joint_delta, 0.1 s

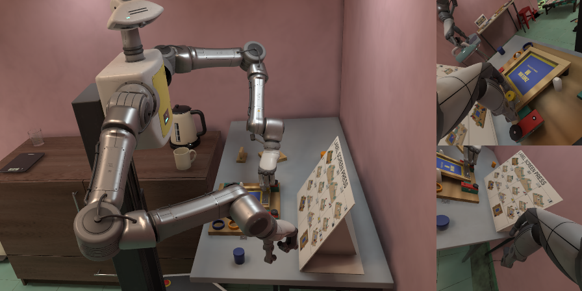R joints -10 70 -7 121 75 -51 -18, 464 -443 151, 0 0 -100, 74 67 0, 17, tips 16 27 122, 17 75 123, 7 47 80, -11 43 71. L joints 78 39 -111 113 83 -19 -23, 462 13 78, 0 2 -100, 29 96 2, 16, tips 16 -28 122, 17 -74 124, 7 -47 80, -11 -43 71. Torso joints 910. Base. Camera 399 -1259 922, -7 89 -45, 99 3 -11

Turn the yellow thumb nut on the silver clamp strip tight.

R500500500501499500501500t501501500i500500500m500500500r500500500 L433527541515326478664501t500500500i500500500m500500500r500500499
